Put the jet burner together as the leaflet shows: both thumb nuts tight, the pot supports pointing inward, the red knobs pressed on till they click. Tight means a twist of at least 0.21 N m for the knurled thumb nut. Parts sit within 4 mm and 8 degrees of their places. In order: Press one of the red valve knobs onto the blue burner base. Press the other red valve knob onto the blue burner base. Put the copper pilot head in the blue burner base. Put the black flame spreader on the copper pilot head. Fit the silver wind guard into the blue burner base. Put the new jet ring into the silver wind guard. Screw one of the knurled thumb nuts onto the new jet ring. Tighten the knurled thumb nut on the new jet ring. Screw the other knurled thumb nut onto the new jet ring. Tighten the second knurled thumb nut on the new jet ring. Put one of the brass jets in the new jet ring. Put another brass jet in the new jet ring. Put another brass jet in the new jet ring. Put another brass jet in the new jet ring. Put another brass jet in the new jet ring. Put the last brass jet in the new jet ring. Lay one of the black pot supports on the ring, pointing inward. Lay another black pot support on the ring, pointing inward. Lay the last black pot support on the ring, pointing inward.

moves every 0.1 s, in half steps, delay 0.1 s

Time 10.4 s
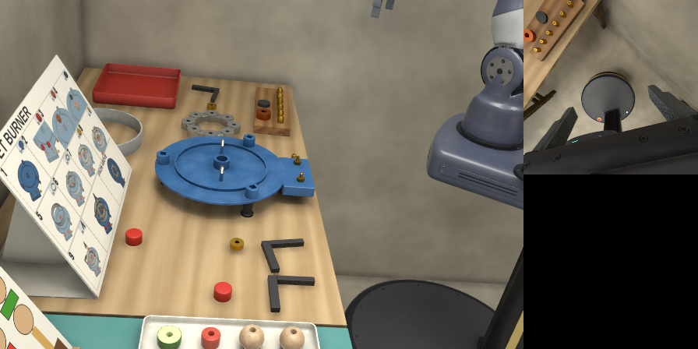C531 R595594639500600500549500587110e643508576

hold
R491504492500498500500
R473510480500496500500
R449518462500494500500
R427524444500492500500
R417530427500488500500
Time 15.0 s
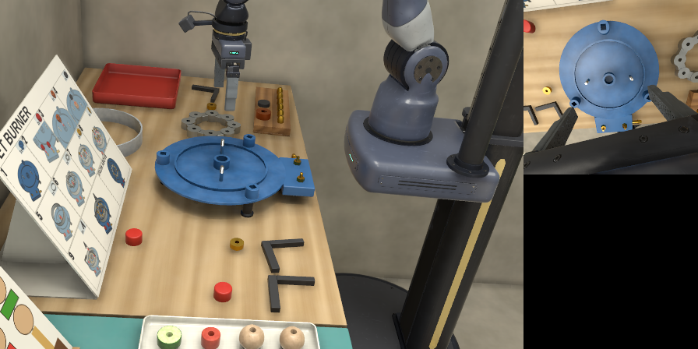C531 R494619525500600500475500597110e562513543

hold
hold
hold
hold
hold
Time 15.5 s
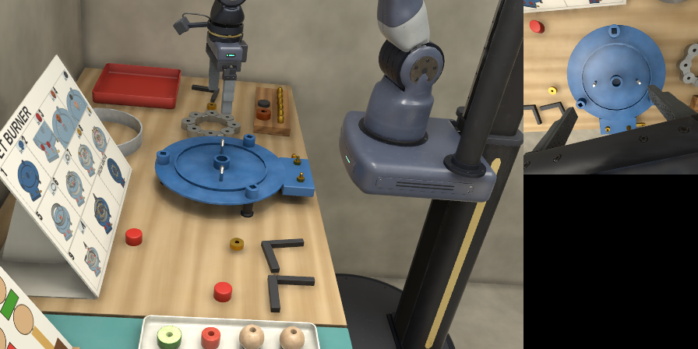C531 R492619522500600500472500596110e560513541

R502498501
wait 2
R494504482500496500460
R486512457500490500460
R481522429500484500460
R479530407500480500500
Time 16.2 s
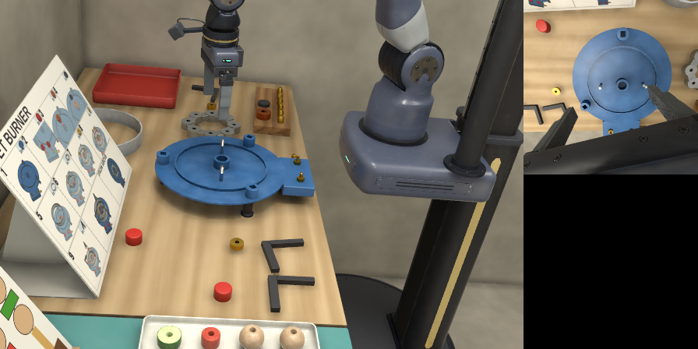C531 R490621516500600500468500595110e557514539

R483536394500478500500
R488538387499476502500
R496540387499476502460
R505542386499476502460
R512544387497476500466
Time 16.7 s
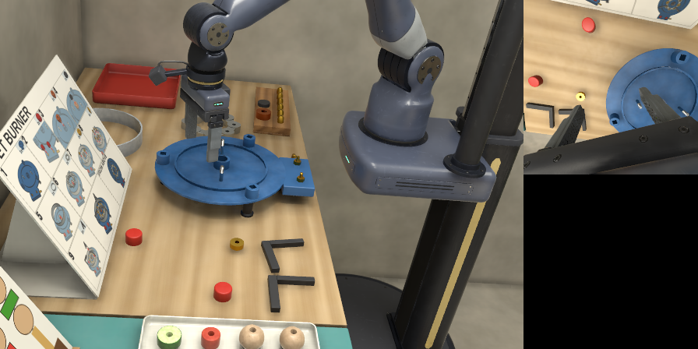C531 R486631486500600501448499586082e547524523

R518544392497478500500
R524544400499480502500
R528542408499482502500
R530538418497484500500
R531534429498484499500
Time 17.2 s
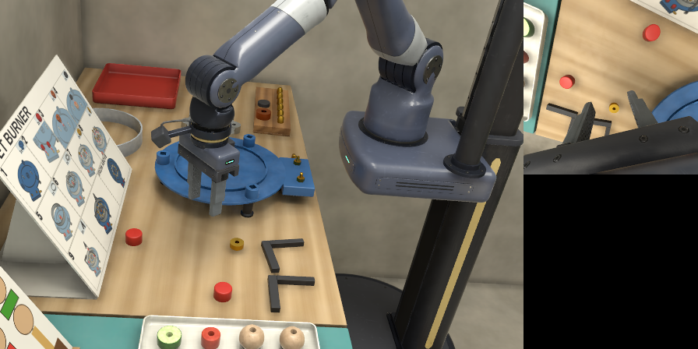C531 R491643458500600501433499574052e544536506

R531536435500486500500
R533538436499486502500
R533540442499486502500
R531540451500488500500
R524536465498492499500
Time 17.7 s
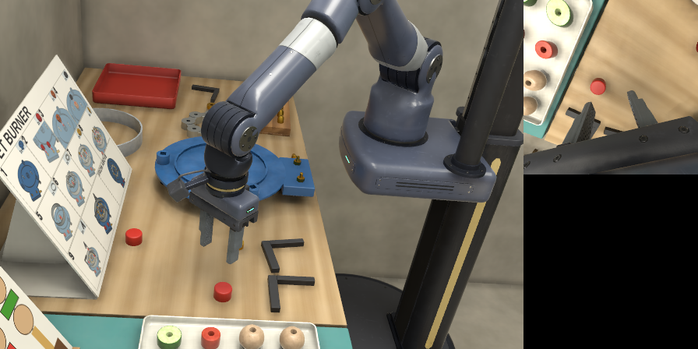C531 R499654440500600501423499564052e545546494

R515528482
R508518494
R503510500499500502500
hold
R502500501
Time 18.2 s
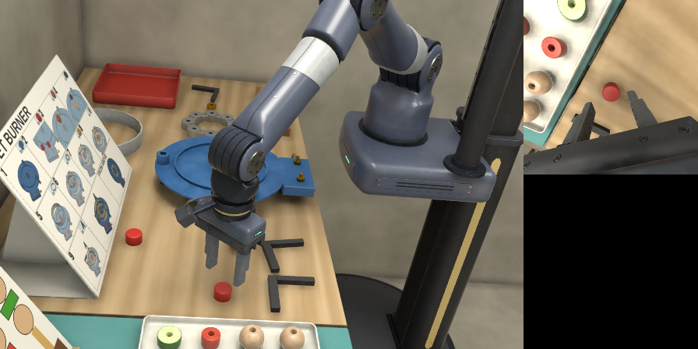C531 R502660436500600500422500562052e545551489

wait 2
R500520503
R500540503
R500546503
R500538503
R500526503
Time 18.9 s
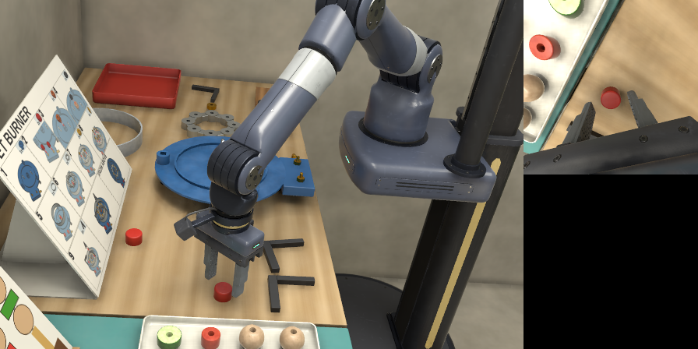C531 R502667436500600500422500562052e544556487

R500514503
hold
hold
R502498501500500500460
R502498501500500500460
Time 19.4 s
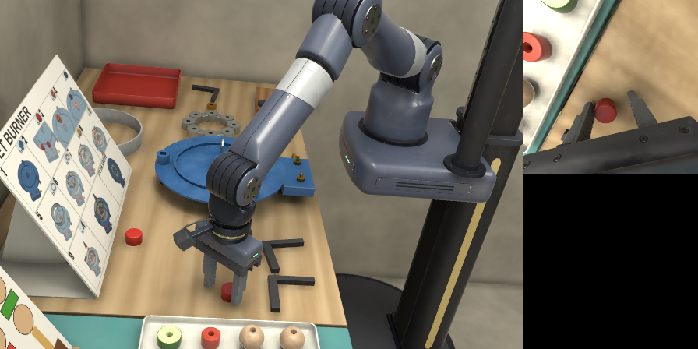C531 R502671436500600500422500562052e543558486

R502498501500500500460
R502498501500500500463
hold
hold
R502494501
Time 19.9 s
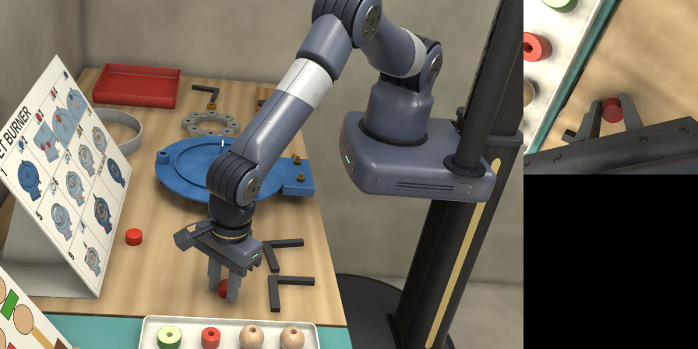C531 R502671436500600500422500562030e543558486

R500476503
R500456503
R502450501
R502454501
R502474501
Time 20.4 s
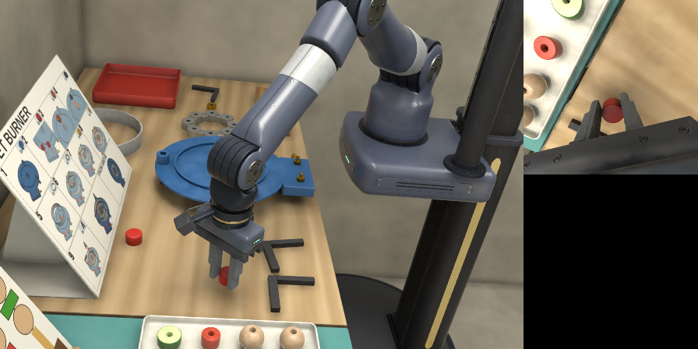C531 R502663436500600500422500562030e544554488

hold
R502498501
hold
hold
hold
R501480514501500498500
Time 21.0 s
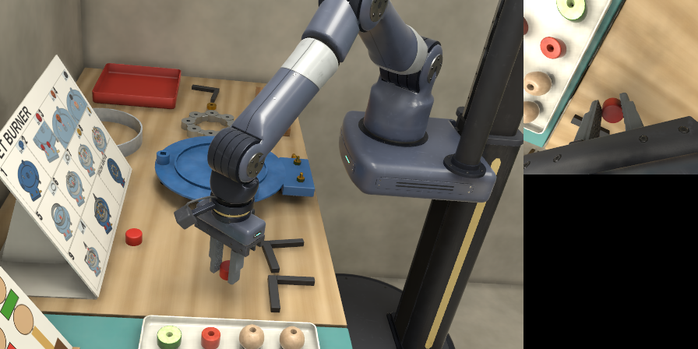C531 R502661436500600500422500562030e545552489

R502460528503502497500
R504454554504506495500
R508460577508510494500
R513468593509510492500
R518476596511510491500
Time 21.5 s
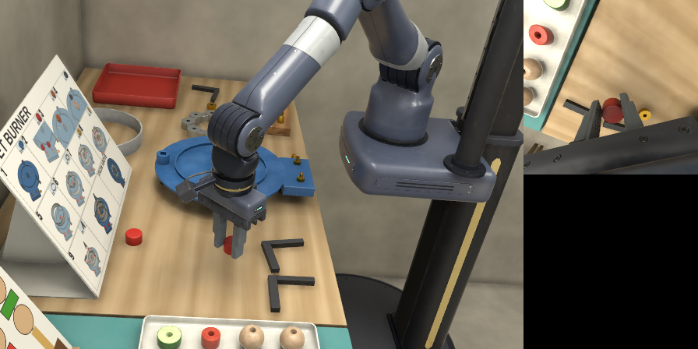C531 R503653447503600503424500566030e546543495

R525482600511512491500
R530484604511512491500
R538484610512512489500
R547484618513514488500
R552484615513514488500
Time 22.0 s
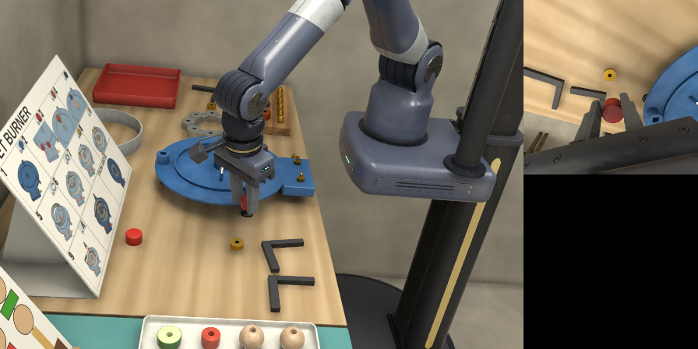C531 R510648474513598512432500573030e548531508

R557484609510514488500
R553486592509512489500
R551490579508510491500
R551494572508508491500
R553498571508508491500
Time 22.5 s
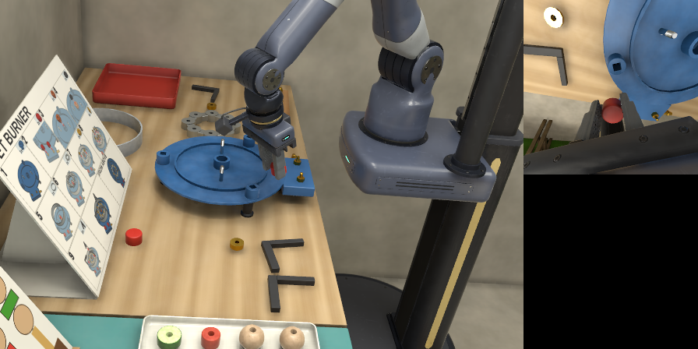C531 R523645498524596517440500580030e552522520

R553504568508508491500
R551510561506508492500
R538518542505506494500
R523522525501504496500
R509518511
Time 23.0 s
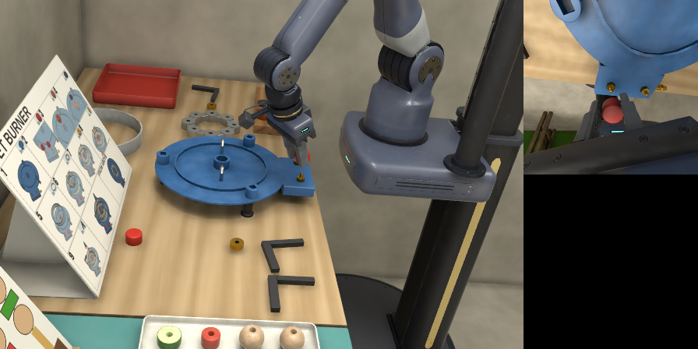C531 R538647516533592521447499585030e554519526

R505512504500500500500
R502504501
hold
hold
hold
R496502499
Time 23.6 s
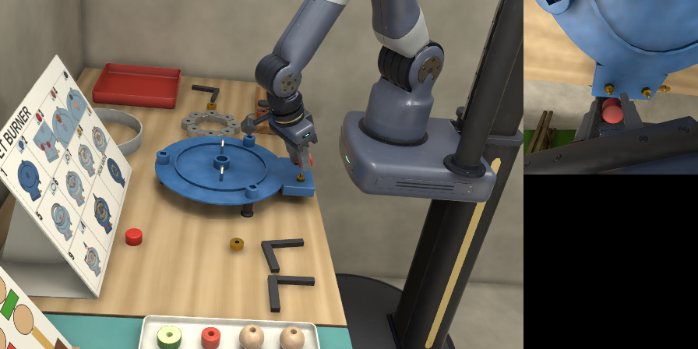C531 R539649517534592521448500585030e552520525

R493504496
R495504496
R498504499
R502510501
R500516503
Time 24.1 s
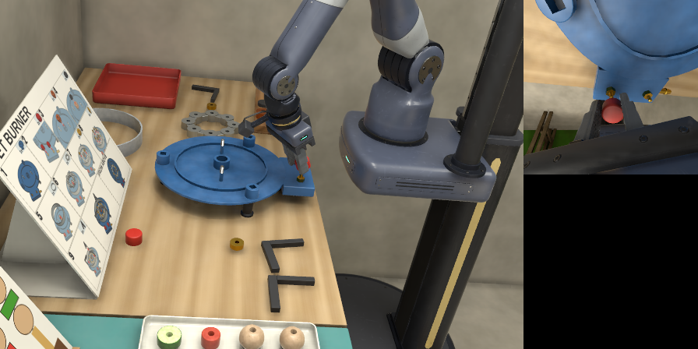C531 R538651516534592521448500585030e551521524

R500516503
R500514503
R502508501
hold
hold
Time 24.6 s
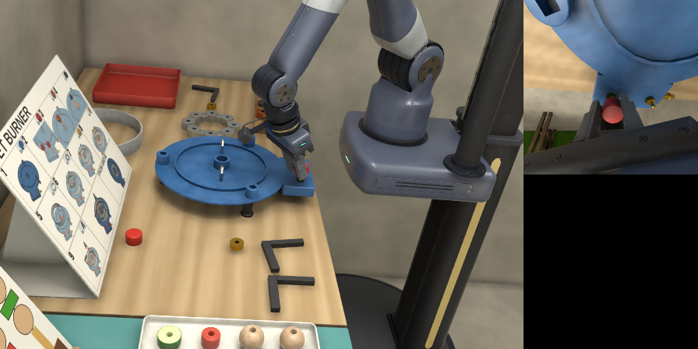C531 R538654517534592521447500585030e548524522

hold
R502498501
R502496501
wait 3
R500496503
hold
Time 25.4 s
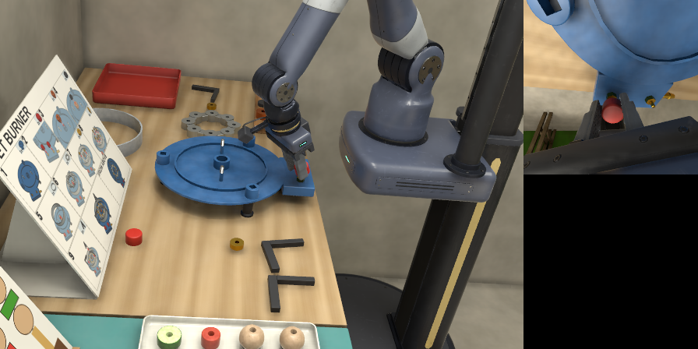C531 R538654517534592521448500585030e548523522

hold
hold
R500494500
R500490500
R502498501
R503508503
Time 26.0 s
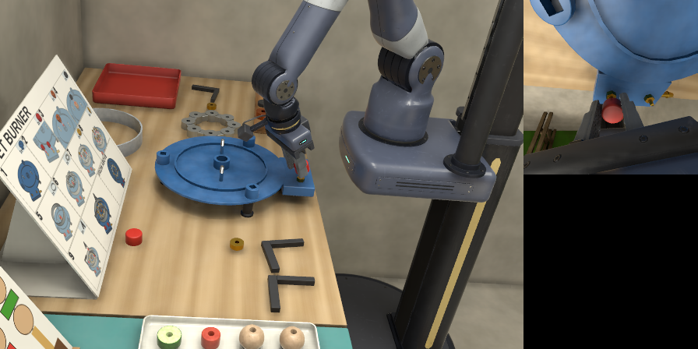C531 R538653516534592521448500585030e549522523

R502512501
R500510503
R499506502
hold
hold
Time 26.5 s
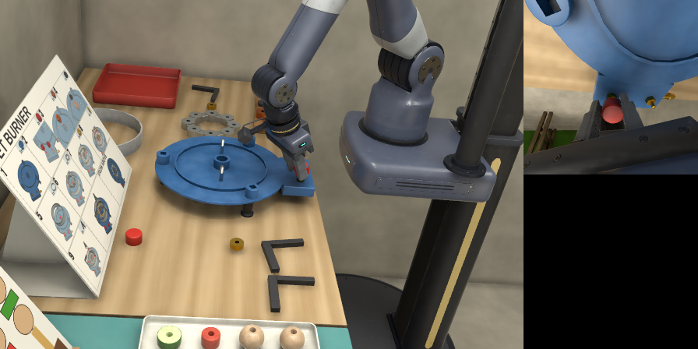C531 R538654516534592521448500585030e548524522

hold
R503498503
R503494503
R503494503
hold
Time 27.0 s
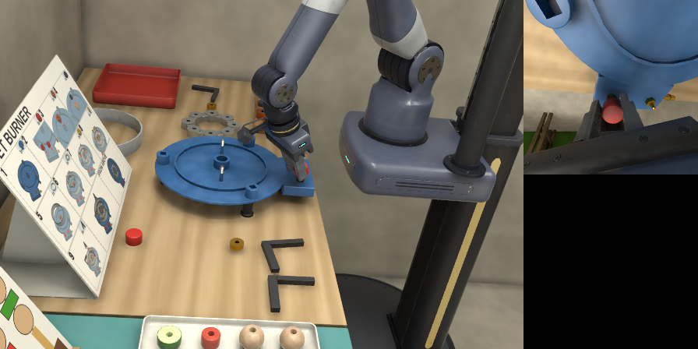C531 R538655516533592521447500585030e548524522

hold
hold
R500498503
R500496503
hold
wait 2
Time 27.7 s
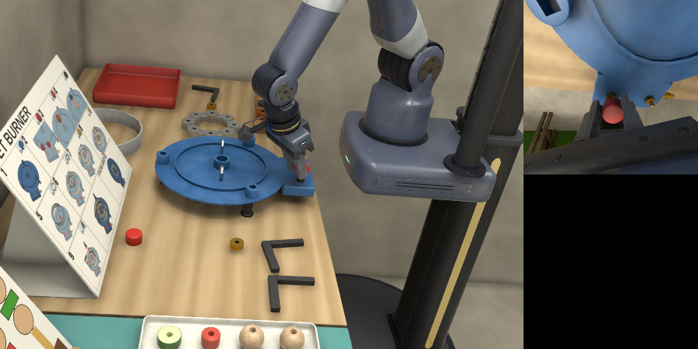C531 R538654517534592521447500585030e548523523

R500494500
R502492501
R502498501
R502508501
R502512501
R502510501
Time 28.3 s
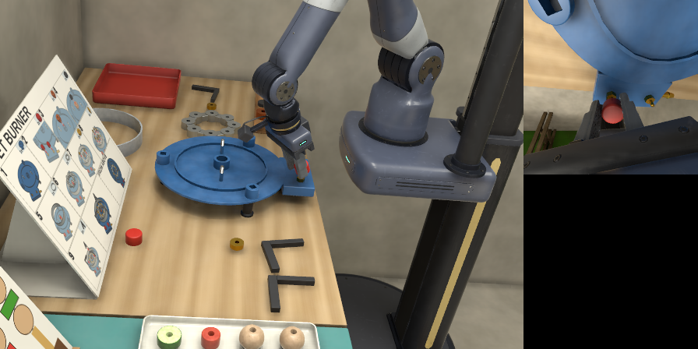C531 R538654517534592521448500585030e548523523

R500506503
hold
hold
R500500503
R502496501
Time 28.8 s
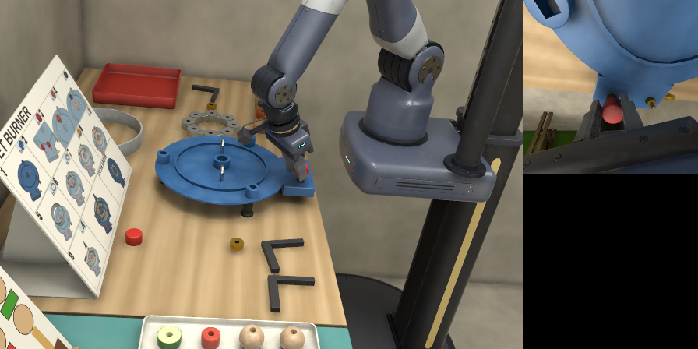C531 R538655516534592521448500585030e548524522

R503496503
hold
hold
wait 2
R500496500
hold
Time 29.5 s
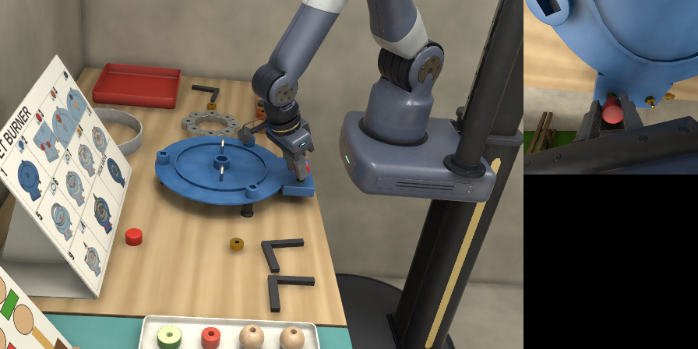C531 R538654517534592521448500585030e548523522

hold
hold
R500486503
R500474503
R503478503
R502486501
